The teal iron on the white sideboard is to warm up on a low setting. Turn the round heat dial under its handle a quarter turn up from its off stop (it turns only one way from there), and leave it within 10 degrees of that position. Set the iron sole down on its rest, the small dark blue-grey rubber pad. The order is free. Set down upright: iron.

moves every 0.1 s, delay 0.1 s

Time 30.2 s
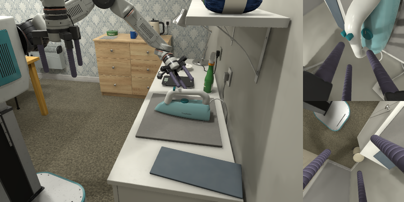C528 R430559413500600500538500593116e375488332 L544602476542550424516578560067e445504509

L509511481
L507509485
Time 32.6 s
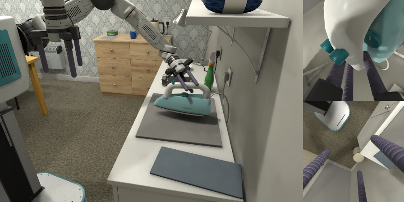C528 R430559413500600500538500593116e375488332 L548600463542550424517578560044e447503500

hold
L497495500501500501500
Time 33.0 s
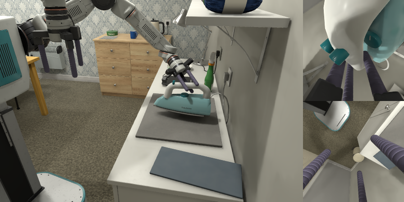C528 R430559414500600500538500593116e375488332 L549600463542550424516578560044e447503500

L497495499
L497492494
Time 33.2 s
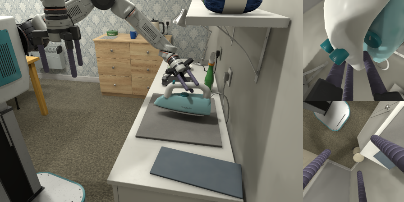C528 R430559413500600500538500593116e375488332 L549599463542550424516578561044e447503500

L498488488501501501500
L498482478
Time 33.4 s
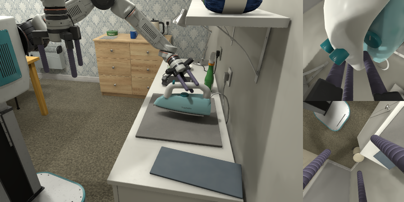C528 R430559414500600500538500593116e375488332 L549599462542550425516578561044e446502499

L498477470500501500500
L498476461500502500500
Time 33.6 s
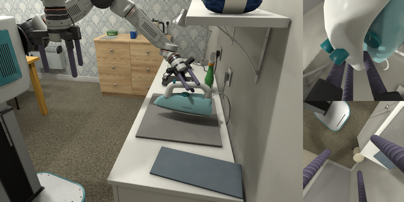C528 R430559414500600500538500593116e375488332 L549597458541551425516577561044e446501497

L499479456501503501500
L499483452e502502471
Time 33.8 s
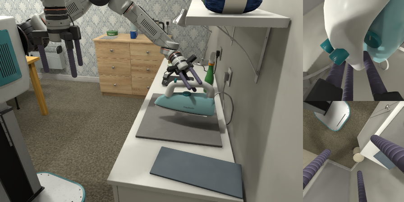C528 R430559413500600500538500593116e375488332 L549592449541551424517578561044e445498493

L499488450500502500500e503506470
L498494450500503500500e503510471
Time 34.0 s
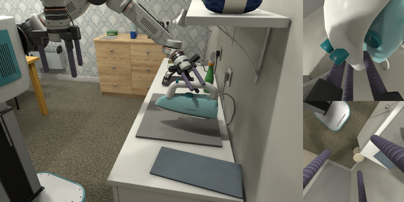C528 R430559413500600500538500593116e375488332 L550589438539551423518577561044e444498487

L499496450
L499496450501502501500
